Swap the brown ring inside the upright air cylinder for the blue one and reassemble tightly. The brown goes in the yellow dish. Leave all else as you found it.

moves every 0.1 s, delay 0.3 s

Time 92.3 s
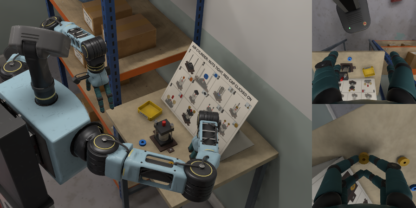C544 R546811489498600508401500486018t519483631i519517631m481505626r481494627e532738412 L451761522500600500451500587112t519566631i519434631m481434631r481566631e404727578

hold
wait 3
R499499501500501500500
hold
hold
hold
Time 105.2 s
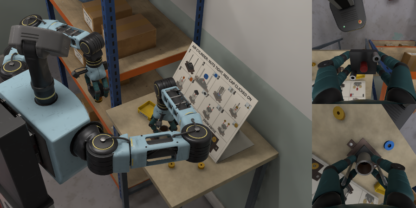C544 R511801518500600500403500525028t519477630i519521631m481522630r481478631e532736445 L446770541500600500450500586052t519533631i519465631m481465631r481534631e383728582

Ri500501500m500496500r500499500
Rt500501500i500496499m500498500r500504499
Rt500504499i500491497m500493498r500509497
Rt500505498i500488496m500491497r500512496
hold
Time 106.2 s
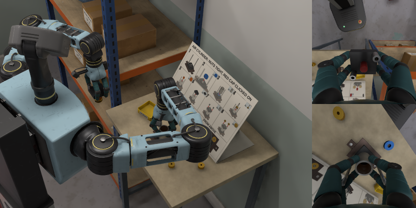C544 R511801518500600500403500525018t519483630i519517631m481518630r481483631e532736445 L446770541500600500450500586052t519533631i519465631m481465631r481534631e383728582

R500460499
R499448499e500478500
R500439499e499474502
R503436498e499473499
R509445494e499477496
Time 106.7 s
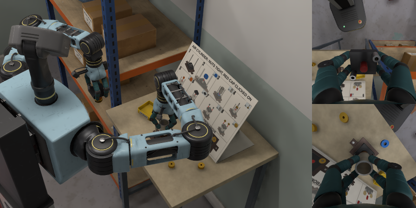C544 R511788518500600500403500525018t519483630i519517631m481518630r481482631e532731444 L446770541500600500450500586052t519533631i519465631m481465631r481534631e383728582

R518460490
R530482484
R541503480
R547522476
R549535475
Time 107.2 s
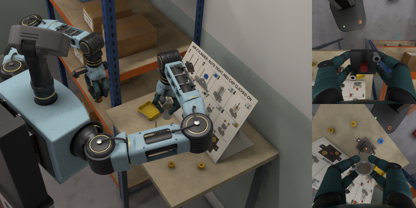C544 R516768516500600500403500525018t519483630i519517631m481518630r481483631e533723441 L446770541500600500450500586052t519533631i519465631m481465631r481534631e383728582

R544546477
R536555482
R523561488e501518490
R513563492
R505555496
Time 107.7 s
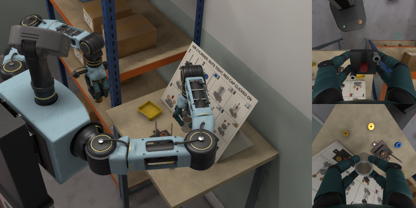C544 R535782507499600500403499525018t519483630i519517631m481518630r481482631e534730430 L446770540500600500450500586052t519533631i519465631m481465631r481534631e383728582

R501544498
R499531499
R498520499
R499511500
hold
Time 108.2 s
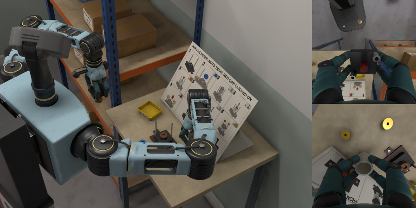C544 R539804505499600499403500525018t519483630i519517631m481518630r481483631e534737429 L446770541500600500450500586052t519533631i519465631m481465631r481534631e383728582

R499501500
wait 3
Rt499502499i500493498m500495498r500507498
Rt500501500i500498500m500498500r500502500
Rt500499500i500501500m500501500r500499500
Rt500497500i500503500m500503500r500497500
Rt500495500i500505500m500505500r500495500
Rt500491500i500509500m500509500r500491500
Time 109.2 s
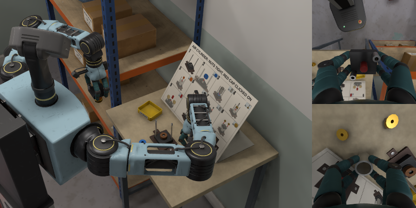C544 R539807505500600500403500525019t519483630i519518631m481518630r481482631e534738430 L446770540500600500450500586052t519533631i519465631m481465631r481534631e383729582

hold
Ri500505500m500505501r500495500
R499498499t500499501
R499494499
R499487499
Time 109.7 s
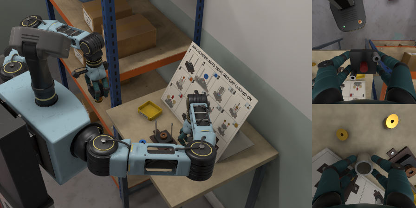C544 R539807505500600500403500525037t519474630i519526631m481527631r481473631e534738430 L446770540500600500450500586052t519533631i519465631m481465631r481534631e383729582

R499475499500503500500
R498463500500506500500
R493450504501511500500
R486443509501514500500
R475443516501519499500
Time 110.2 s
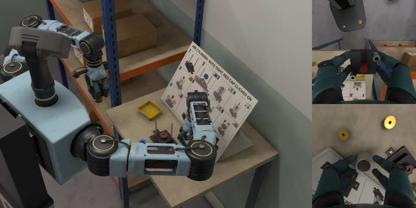C544 R539802505500600500404500527038t519473631i519527631m481528631r481472631e534736429 L446770541500600500450500586052t519533631i519465631m481465631r481534631e383729582

R465449522500522499500e498478524
R457458526500523500500
R455469528501523500500
R458485526501522500500
R465502521501521500500
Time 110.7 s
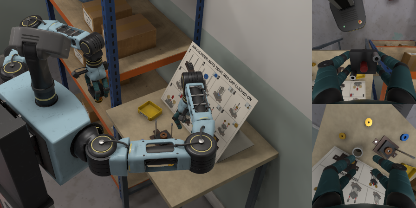C544 R531780511501600501413500549038t519473631i519527631m481528631r481472631e534728435 L446770540500600500450500586052t519533631i519465631m481465631r481534631e383729582

R476524514501519500500
R485541509501517500500
R492550504501512500500
R496548501
R498538499
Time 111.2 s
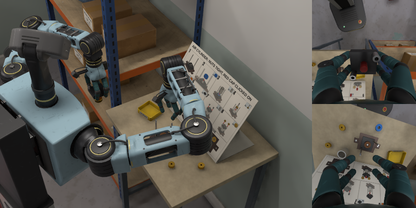C544 R516779520502600502432501574038t519473631i519527631m481528631r481472631e532728445 L446770541500600500450500586052t519533631i519465631m481465631r481534631e383729582

R499526498e500507500
R500514498e500504499
Re500500500
R500502499
hold
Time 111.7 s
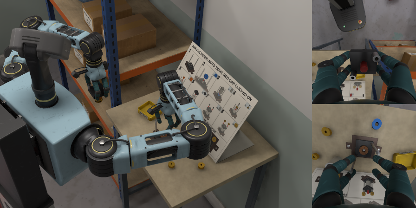C544 R515796521502600502438500579038t519473631i519527631m481528631r481472631e532734446 L446770541500600500450500586052t519533631i519465631m481465631r481534631e383729582

hold
R499499499
hold
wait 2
R500505499
R499513499
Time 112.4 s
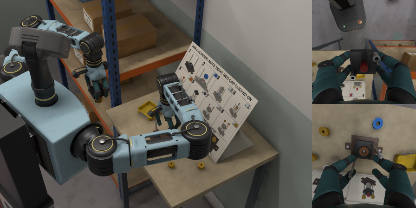C544 R515797521503600502438500579038t519473631i519527631m481528631r481472631e532734446 L446770541500600500450500586052t519533631i519465631m481465631r481534631e383729582

R499522499
R499528499
R499524499
R499518499t499506500i500495500m500494500r500506500
R499510499r500510500
Rt500506500i500495500m500494500r500505500
